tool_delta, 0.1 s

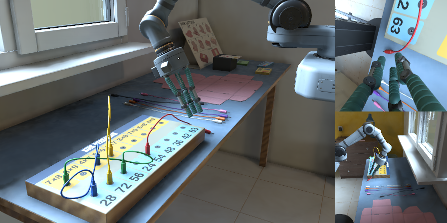R 86 355 963, 43 87 -24, -80 25 -55, 24. Camera 430, 0 35 94, 100 0 0

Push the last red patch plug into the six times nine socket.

R496500510500500500500
